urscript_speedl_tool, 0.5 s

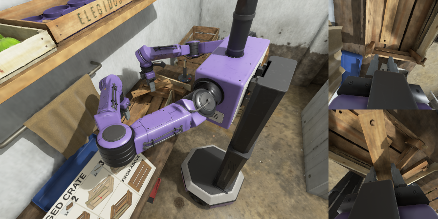R -138 612 742, 1 100 0, -41 0 91, 43. L -266 618 528, 0 100 1, 95 0 -31, 28. Base. Camera 1628, -7 74 67, 100 10 0

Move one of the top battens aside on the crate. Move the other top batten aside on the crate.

speedl(in_tool([0.042, -0.059, 0.078, -0.01, 0.00, -0.71]), a=5) # right
rq_move(165) # right
speedl(in_tool([-0.008, 0.000, -0.001, 0.00, 0.00, 0.00]), a=5) # left
rq_move(179) # left
set_base([0.000, 0.000, 0.000])
